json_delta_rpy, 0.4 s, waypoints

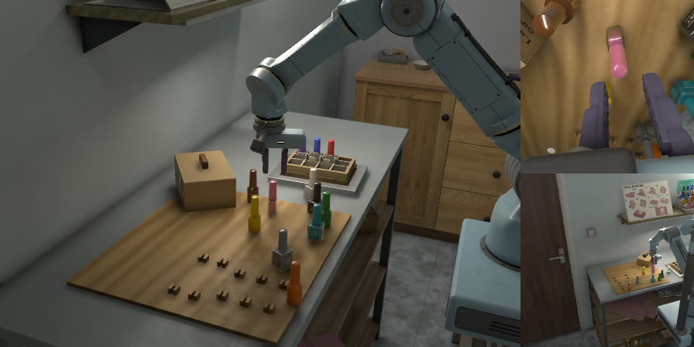R 603 28 122, 0 0 -100, -94 -34 1, 28. Base. Camera 186 1133 634, 34 -85 -41, -93 -37 2

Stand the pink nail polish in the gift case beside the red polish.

{"arm": {"position": {"x": -3.8, "y": 0.3, "z": -46.8}, "rotation": {"roll": 0.1, "pitch": -0.1, "yaw": 0.0}}}
